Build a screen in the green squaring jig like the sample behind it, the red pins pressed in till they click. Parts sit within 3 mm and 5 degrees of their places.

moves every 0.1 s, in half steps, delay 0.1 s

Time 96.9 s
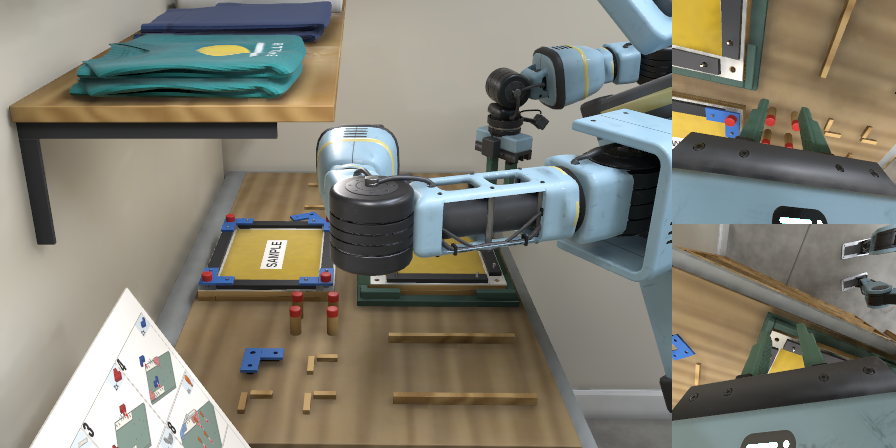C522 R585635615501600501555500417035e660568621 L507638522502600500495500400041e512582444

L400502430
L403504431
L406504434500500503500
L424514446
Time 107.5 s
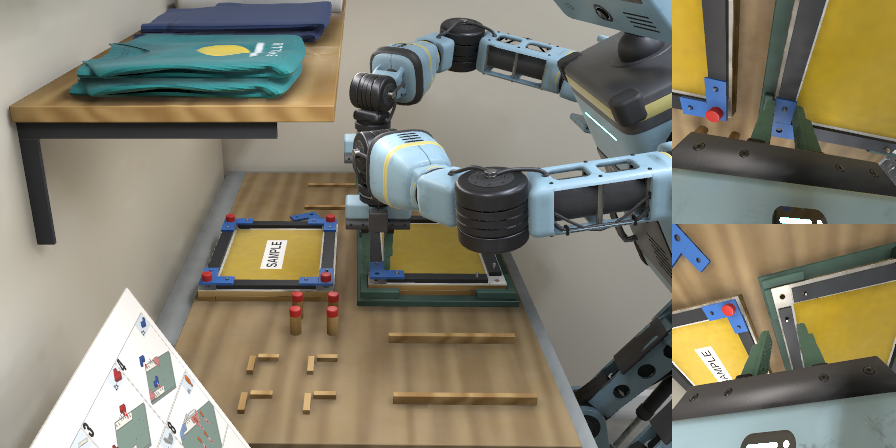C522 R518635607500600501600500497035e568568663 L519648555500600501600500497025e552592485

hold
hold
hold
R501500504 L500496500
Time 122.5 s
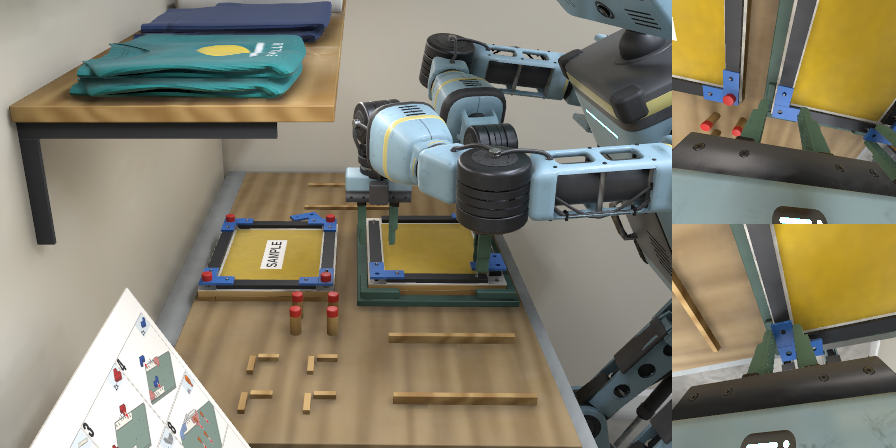C522 R562643547499600501504499600025e555569620 L519636555500600501600500497040e552585485

R502510500
R502512500
R502512500
R500510500
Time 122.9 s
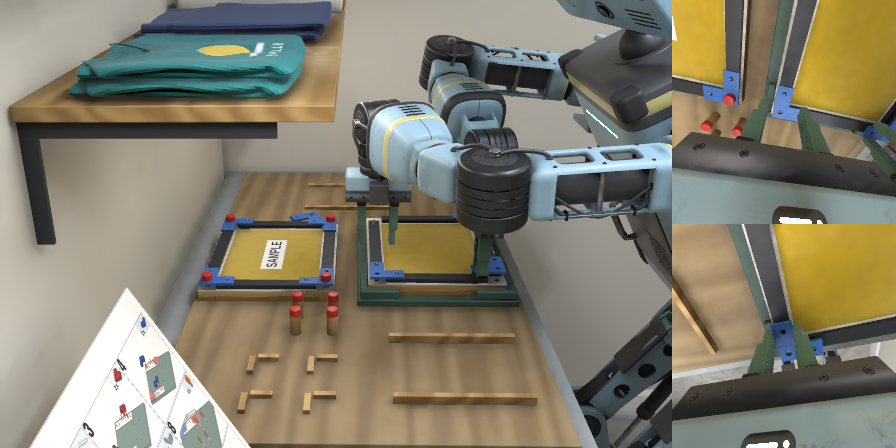C522 R562646547499600501504499600025e555571620 L519636555500600501600500497040e552585485

R500510500
R500498500
hold
hold
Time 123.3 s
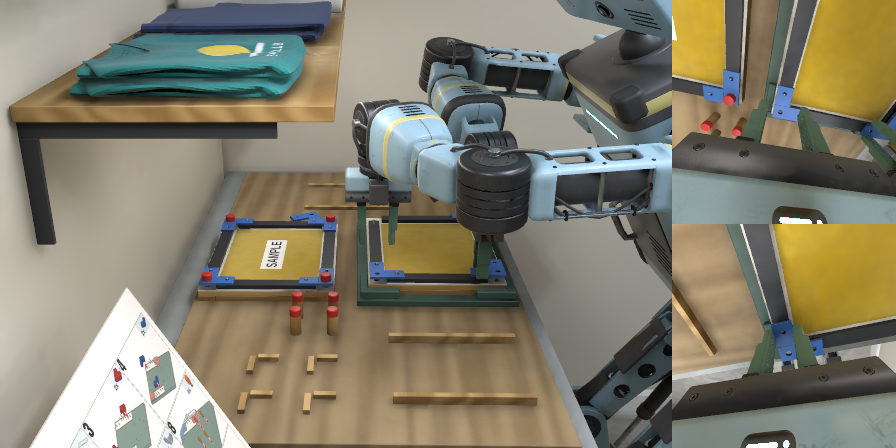C522 R562646547499600501504499600025e555571620 L519636555500600501600500497040e552585484

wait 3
R500494500
R500490500
R500488500
R500490500
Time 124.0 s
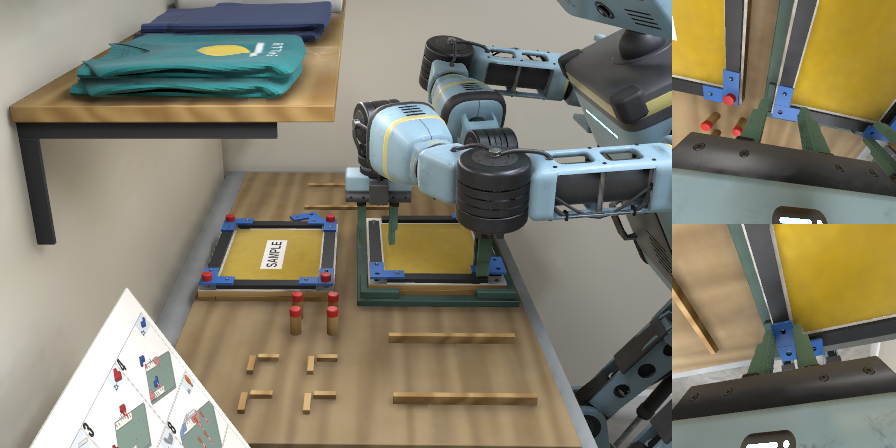C522 R562645547499600501504499600025e555570620 L519636555500600501600500497040e552585485

hold
hold
hold
R500502498
R500508498500500502500
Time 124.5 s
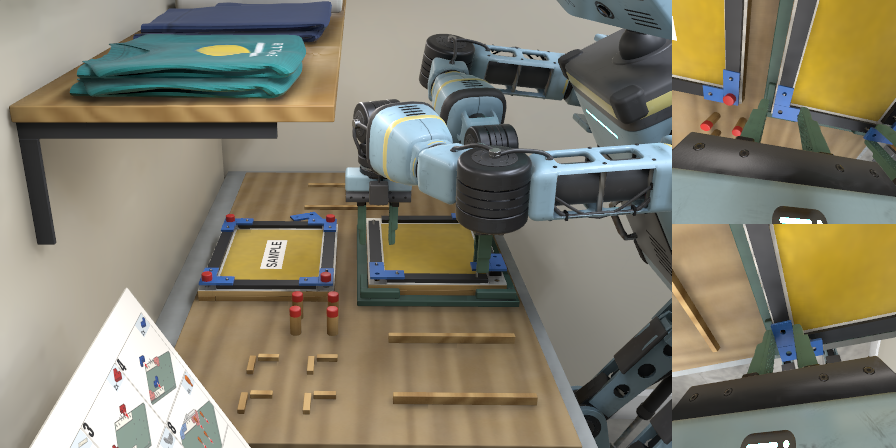C522 R562644547499600501504499600025e555570620 L519636555500600501600500497040e552585485

R499512498
R498512500
R500510500
R500510500
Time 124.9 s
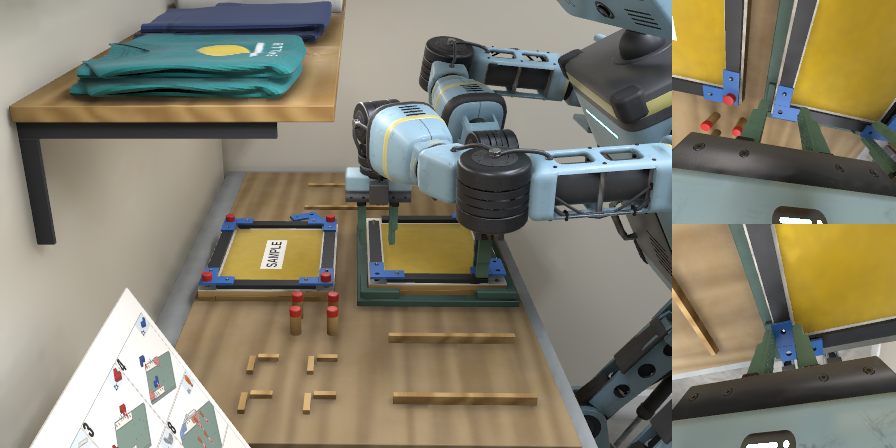C522 R562646547498600501504499600025e555571620 L519636555500600501600500497040e552585485

R500510500
R500506500
hold
hold
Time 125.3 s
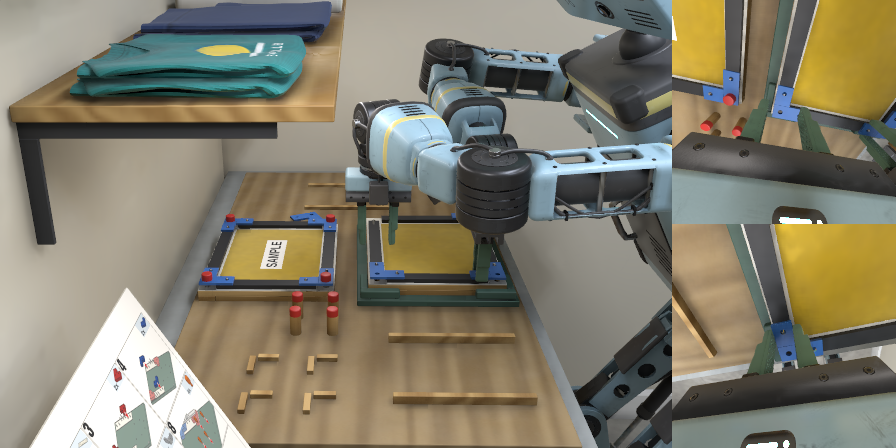C522 R562648547498600501504499600025e555572619 L519636555500600501600500497040e552585485

R500500500500500500517
hold
hold
hold
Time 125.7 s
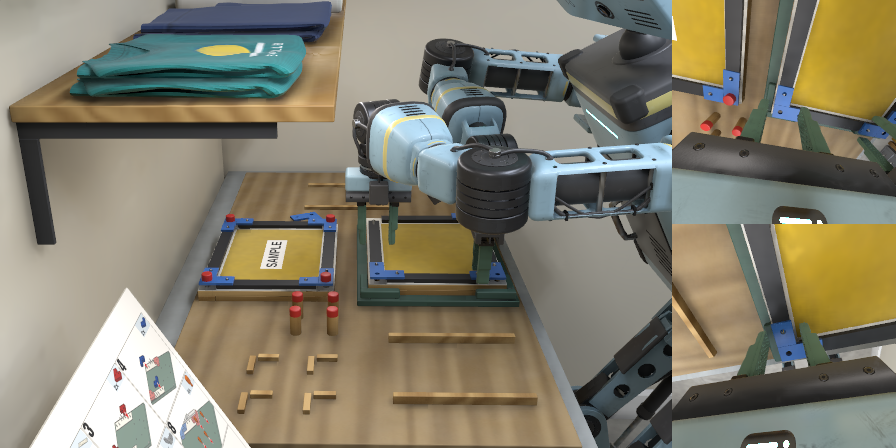C522 R562648547498600501503499600042e555572619 L519636555500600501600500497040e552585485

R500496500 L496500499
R497478503 L480500491
R488460514500502500500 L461500484
R467454541500508500500 L453498482
R445460571500514500500 L458498485
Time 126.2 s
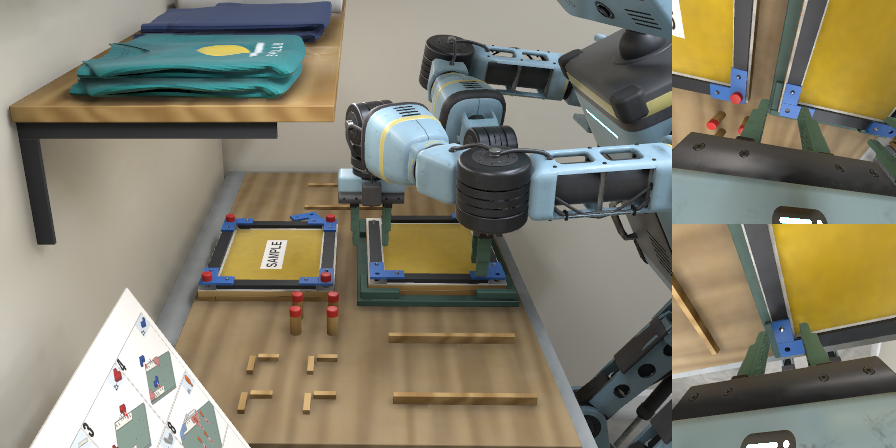C522 R561643548498600501504499600042e555569621 L515636553500600501600500497040e552585485

R430478590500526500500 L475500492
R422494598500536500500e519496589
R420500599500538500500e523494582
R421500600500538500500
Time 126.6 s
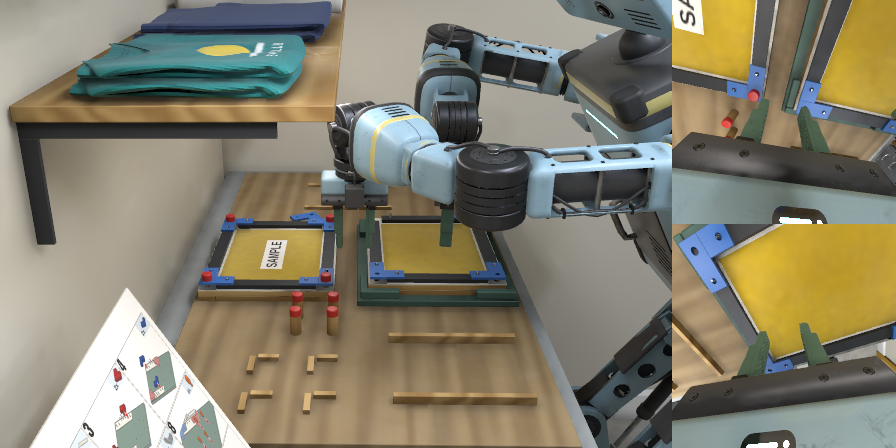C522 R545638569498600501526500597042e559566644 L509636551500600501600500497040e552585486

R421500600500540500500
R421500602502540499500
R420500599502540499500
R420500598500538500500
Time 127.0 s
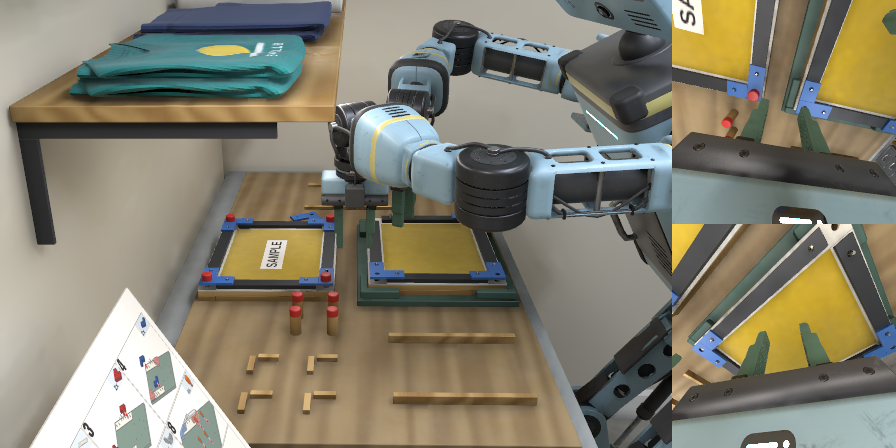C522 R528638591499600501553499584042e564568657 L509635551500600501600500497040e552584486

R420500599500538500500e517504531
R420500599500540500500
R420498599500540500500
R420500599500538500500
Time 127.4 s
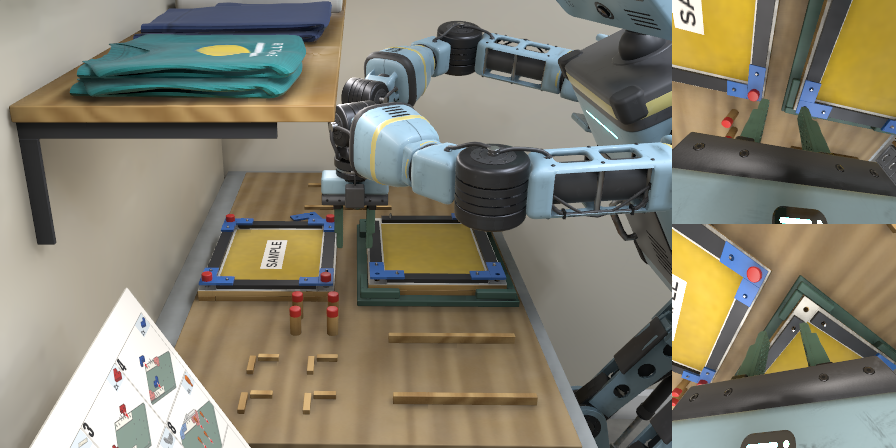C522 R512638610500600501574499568042e567570662 L509635551500600501600500497040e552584486

R418504597501538502500
R424510590501536502500
R444528568500524500500
R465542541500510500500
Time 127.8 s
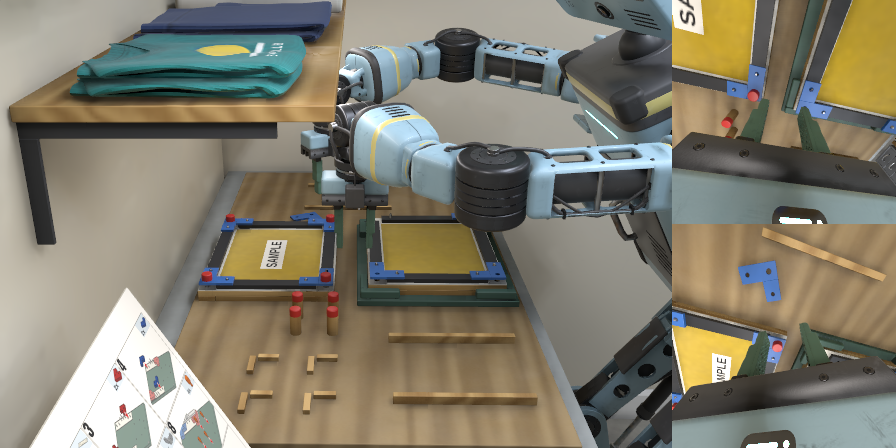C522 R494639634501600501591499542042e565575659 L509635551500600501600500497040e552584486

R481538518
R493524504
hold
hold
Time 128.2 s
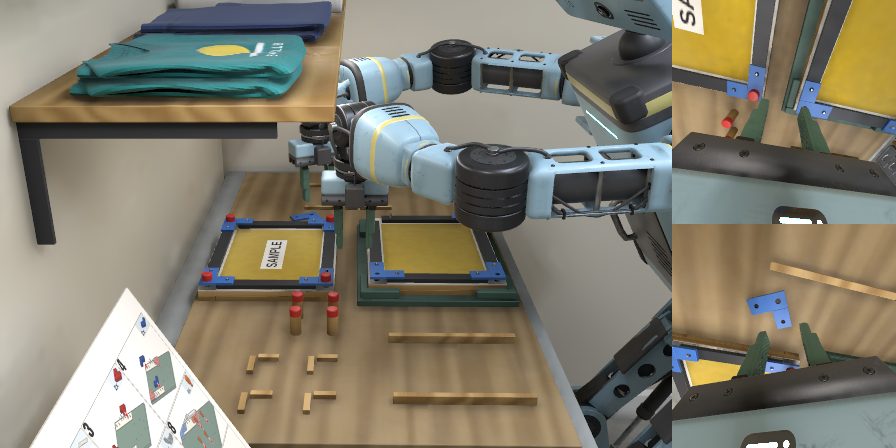C522 R491646638501600500592499540042e563578657 L509636551500600501600500497040e552584486

hold
R498518500
R498536501
R498548501
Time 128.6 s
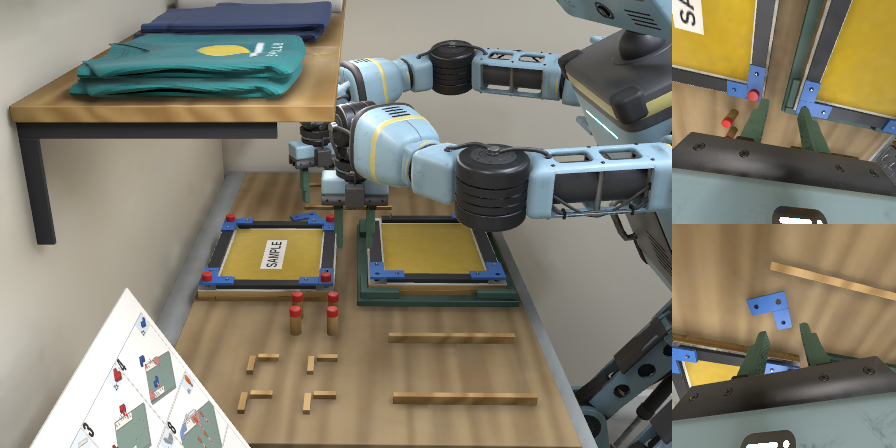C522 R491649638501600501592499540042e563581657 L509635551500600501600500497040e552584486

R496548499
R496540499
R498526501
R500512502
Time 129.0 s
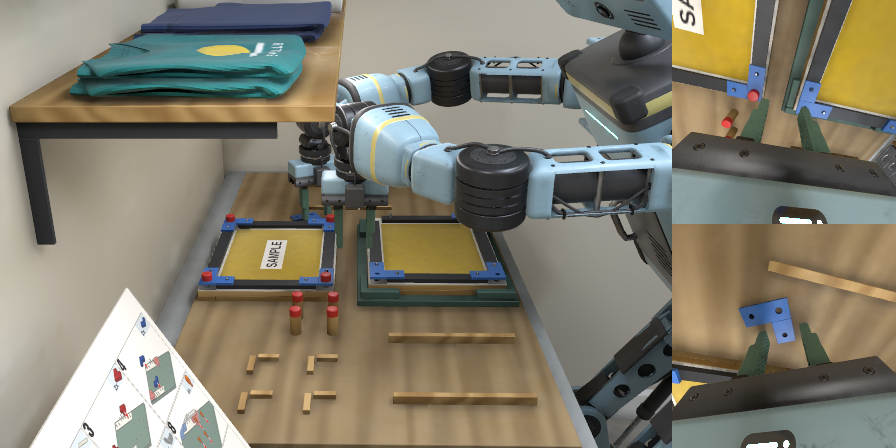C522 R490658638501600501592499540042e562585655 L509636551500600501600500497040e552584486

R500504500
hold
hold
R500500500500500500460
R500500500500500500460
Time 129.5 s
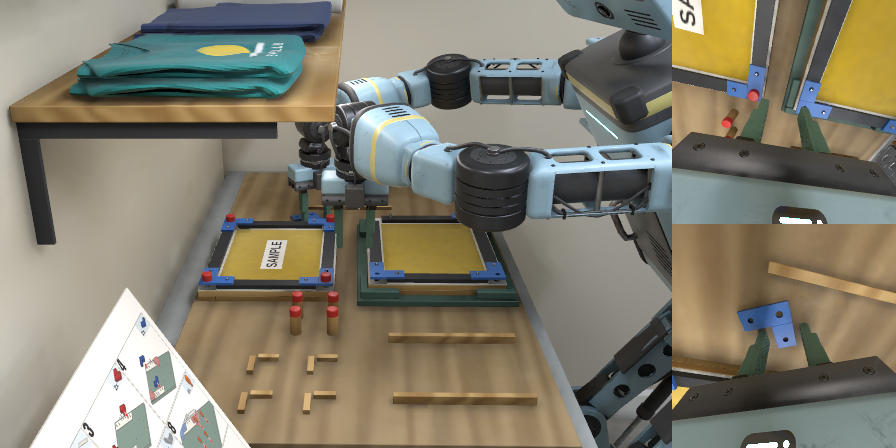C522 R490659638501600501592499540041e562586654 L509635551500600501600500497040e552584486

R500500500500500500460
hold
hold
hold
R500488500
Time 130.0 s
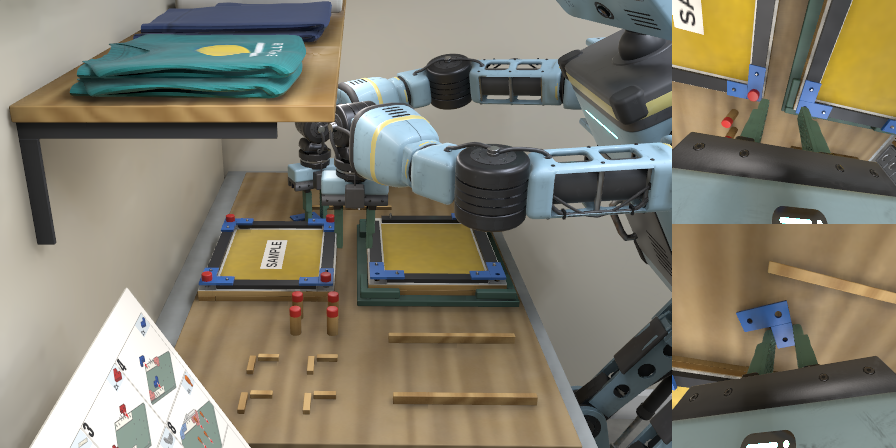C522 R490659638500600501592499540025e562586654 L509635551500600501600500497040e552584486

R500466500
R507434496500488500500e508456516
R521404489500464500500
R546412474500442500500
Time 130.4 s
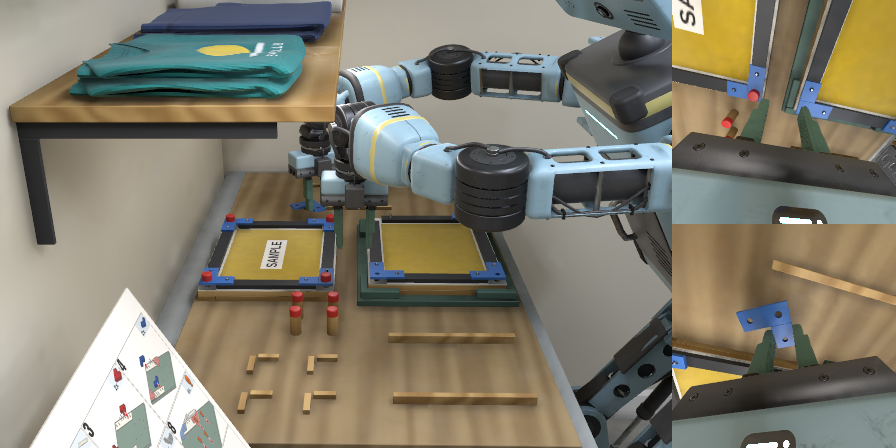C522 R492645637500600501586499551025e564577658 L509636551500600501600500497040e552584486

R572452460500430500500
R589484450500424498500
R599496440500414498500
R609502434500408498500e530486536
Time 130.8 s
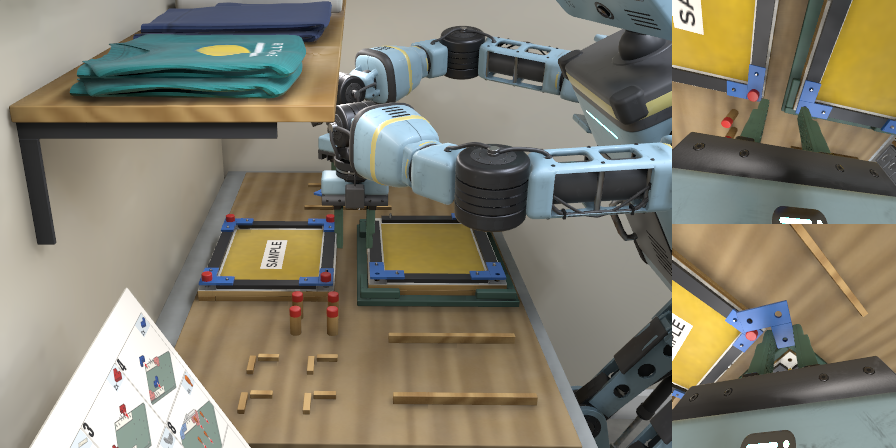C522 R507639628500600501552499585025e570573667 L509636551500600501600500497040e552584486

R599510440499424498500
R580520452499448498500
R548526471499474498500
R517522488500492500500
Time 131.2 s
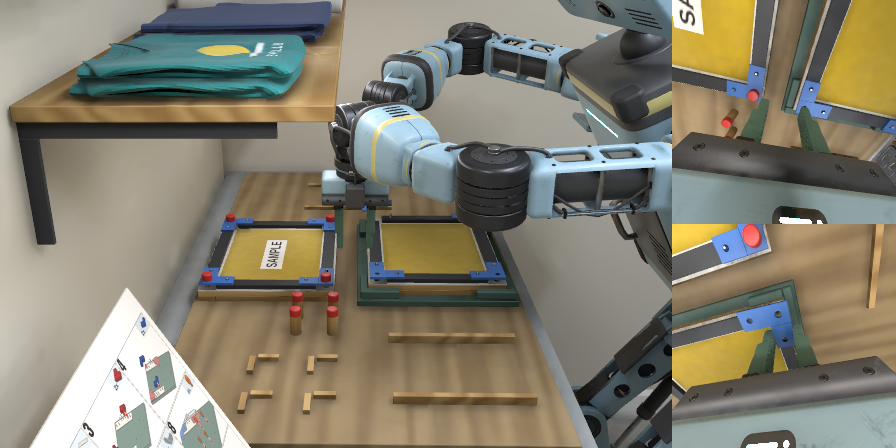C522 R526642616500600501505499600025e574571673 L509635551500600501600500497040e552584486

R503512497
hold
R500500500
hold
R500502500
R500506500
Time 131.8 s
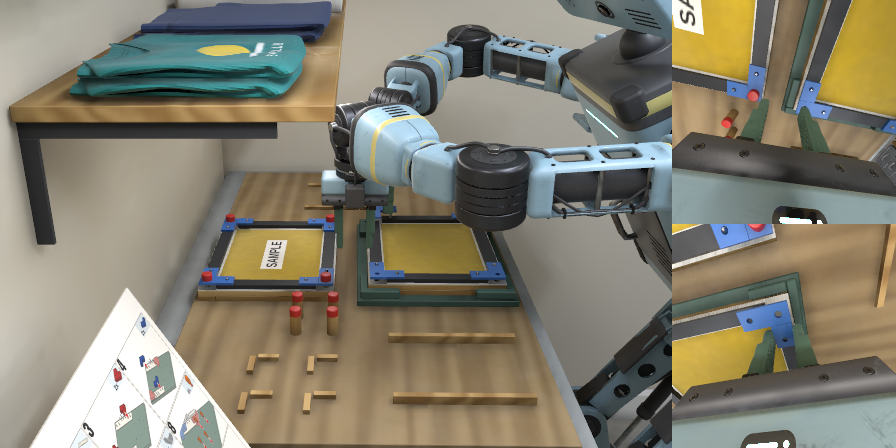C522 R527644616500600501504499600025e574573673 L509635551500600501600500497040e552584486

R500508500
R500510500
R500512500
R500512500
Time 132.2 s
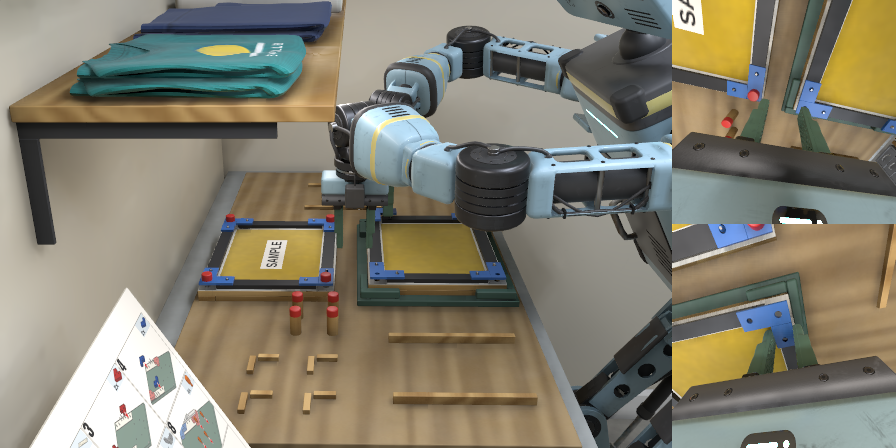C522 R527646615500600501504499600025e574573673 L509635551500600501600500497040e552584486

R500510500
R500508500
hold
hold
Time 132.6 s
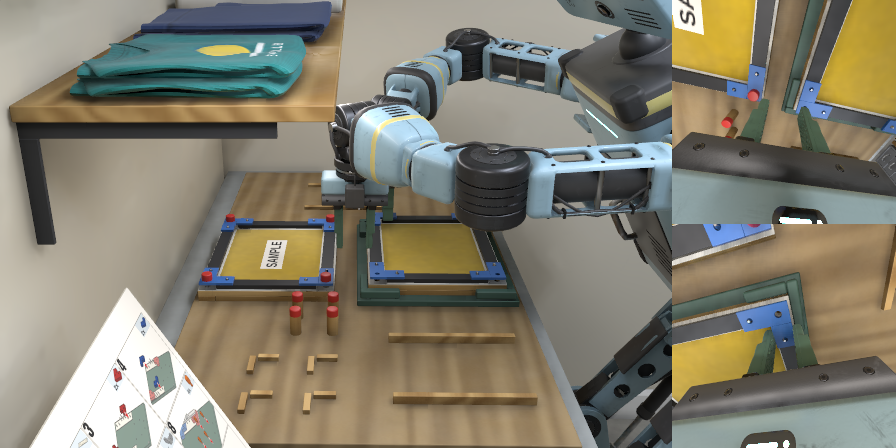C522 R527648616500600501504499600025e574575673 L509635551500600501600500497040e552584486

R500502500500500500515 L500500500500500500494
hold
hold
hold
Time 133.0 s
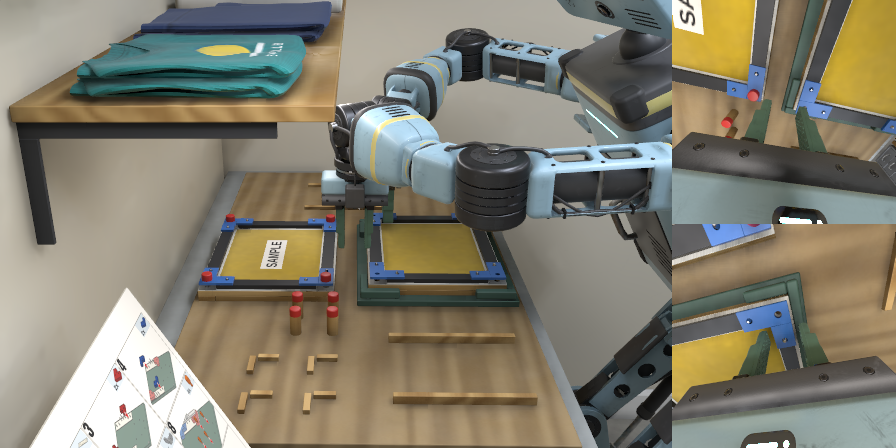C522 R527648616500600501504499600040e574575673 L509635551500600501600500497034e552584486

R500498500 L499500498
R500488500 L492502484
R500474500 L482502467
R500458500 L469504441
R500448502 L463508425498500500500
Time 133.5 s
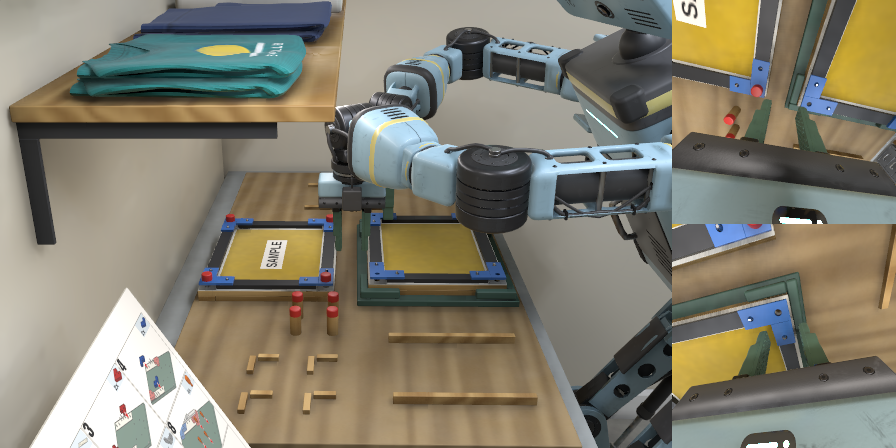C522 R527644616500600501504499600040e575573673 L506636546500600501600500496034e552585482

R500454500 L466514430
R500468500e504480501 L474520448e504502476
R502484500 L484520471
L495514488
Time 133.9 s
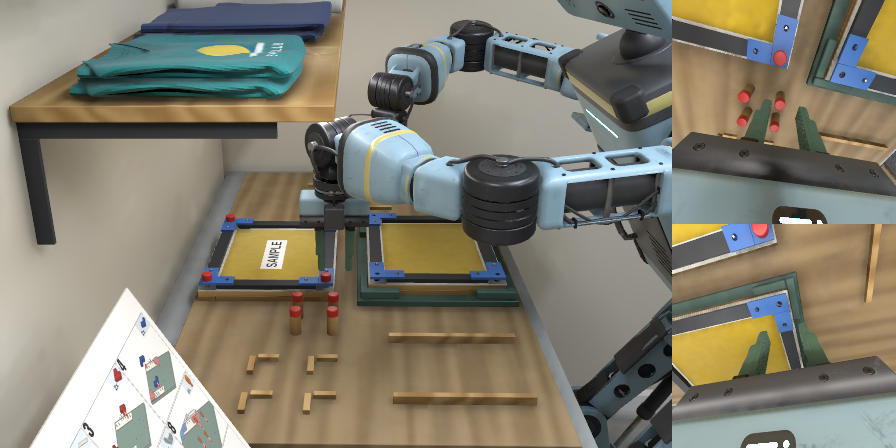C522 R527636616500600501504499600040e575569674 L500639533501600500600499497034e553585477

L499508498
hold
L500500500
hold
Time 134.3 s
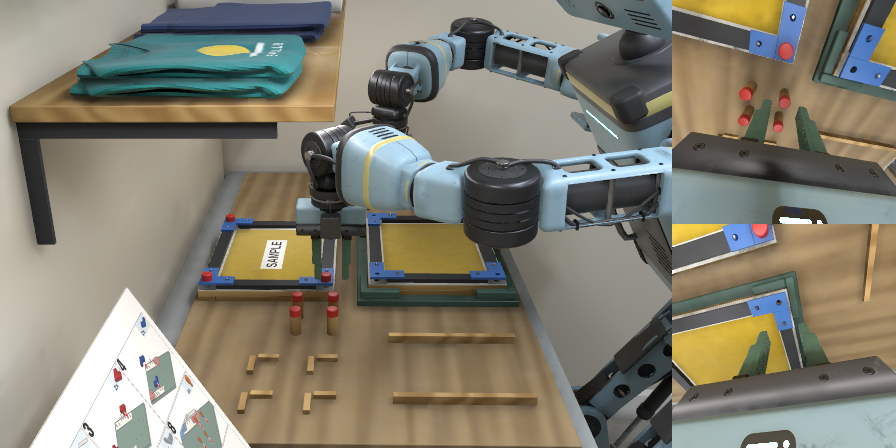C522 R527635616500600501504499600040e576569673 L499641532500600500600500497034e553586477

L500502500
L501512496
L504526493
L503532495
L500534498
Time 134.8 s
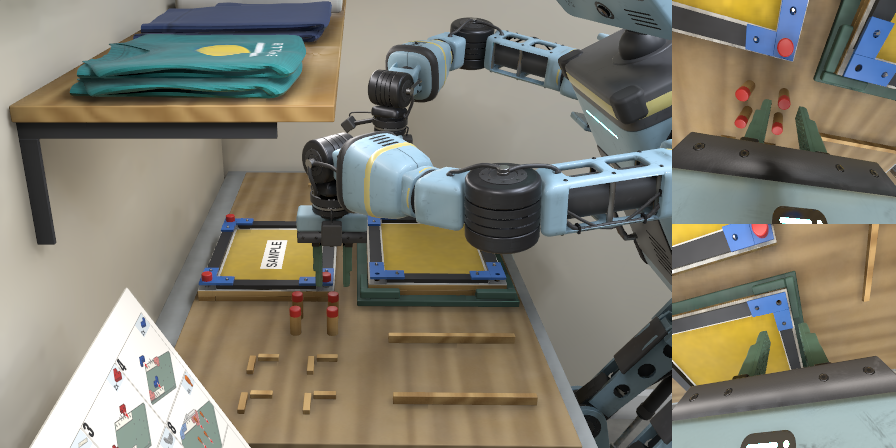C522 R527635616500600501504499600040e576569673 L500644531501600500600499497034e554588476

L500530500
L500520500
L500510502
hold
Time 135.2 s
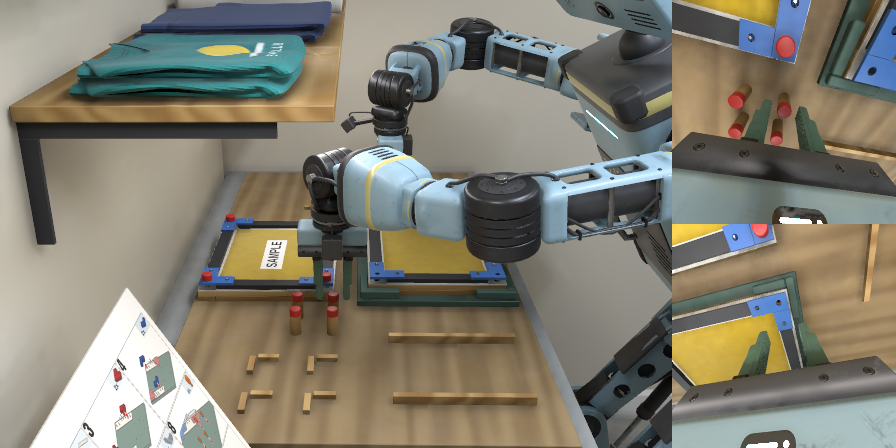C522 R527635616500600501504499600040e576569673 L500650531500600500600500497034e554591476

hold
hold
L500500498500500500466
hold
L500500500
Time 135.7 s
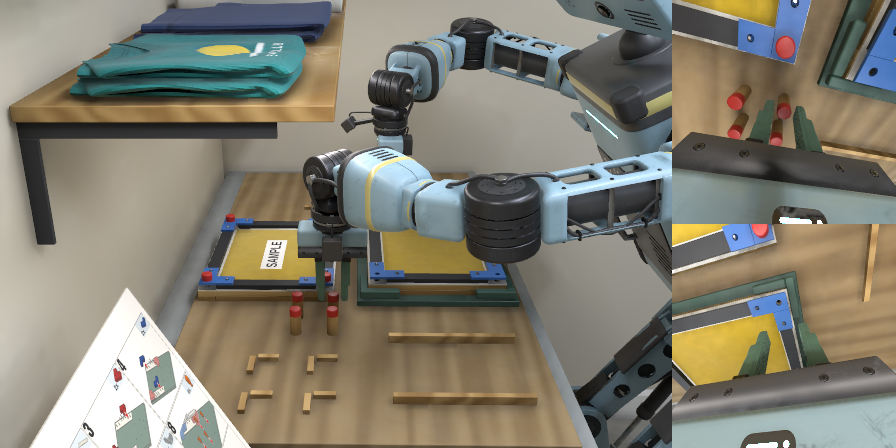C522 R527635616500600501504499600040e576569673 L500650531500600500600500497018e554591476

hold
L500492500
L500478500
L500462500
